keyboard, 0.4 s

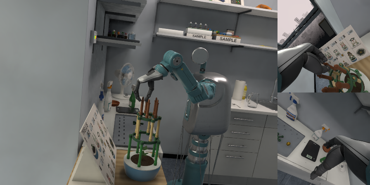R 179 260 1992, 0 100 0, -100 0 8, 96, tips 15 -12 123, 21 106 124, 4 106 125. L 47 233 1014, -3 100 0, 97 3 23, 17, tips 15 -30 125, 21 -63 125, 4 -63 125. Base. Camera 607, 2 20 98, 99 -12 0

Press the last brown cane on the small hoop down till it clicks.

L> r5 x3 thumb 0 -4 0 index 0 2 0 middle 0 3 0
